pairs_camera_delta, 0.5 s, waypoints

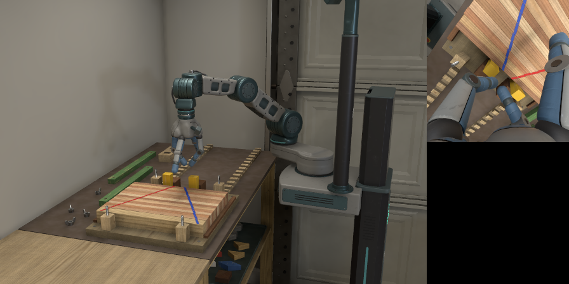R -91 69 1642, 1 96 28, -95 -7 31, 5, tips 0 -13 157, 114 0 146, 0 11 157, -117 0 144. Base. Camera 679, -1 -96 -27

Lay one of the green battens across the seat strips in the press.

position x=-28 y=-38 z=+1 rotation rx=+0.1 ry=-0.1 rz=+0.1 grip=+41 thumb thumb_x=+0 thumb_y=-20 thumb_z=+0 index index_x=+10 index_y=+0 index_z=-8 middle middle_x=+0 middle_y=+22 middle_z=+0 ring ring_x=-7 ring_y=+0 ring_z=-6 | base forward=+0 left=+0 turn_left=+0.0
